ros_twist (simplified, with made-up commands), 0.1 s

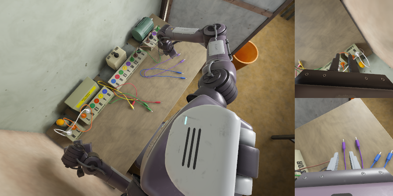R 339 -561 895, -22 -45 -86, -90 43 0, 30. L 386 248 1050, 21 0 -98, 68 71 15, 24. Base. Camera 173 60 1939, 11 -23 -97, -80 -59 5

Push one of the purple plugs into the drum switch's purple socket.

right_twist: {linear: {x: -0.015, y: -0.037, z: -0.036}, angular: {x: 0.00, y: 0.00, z: 0.00}}
right_gripper: {position: 0.030}
left_twist: {linear: {x: 0.000, y: 0.000, z: 0.000}, angular: {x: 0.00, y: 0.00, z: 0.00}}
left_gripper: {position: 0.024}
cmd_vel: {linear: {x: 0.000, y: 0.000}, angular: {z: 0.00}}
